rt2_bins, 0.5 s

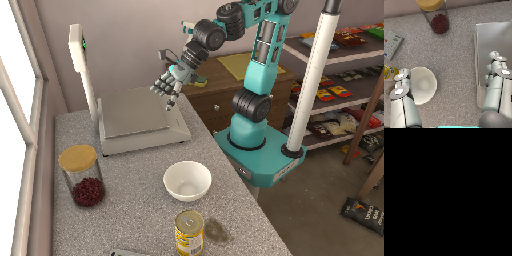R 395 -48 276, 65 -16 -75, -33 -94 -9, 106, tips 0 -64 122, 19 62 123, 0 62 123, -19 62 123. Camera 814 589 732, -51 -61 -60, -77 64 0

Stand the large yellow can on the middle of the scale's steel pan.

0 159 209 103 123 150 195 0 128 128 128 128 128 128 128 128 128 128 128 128
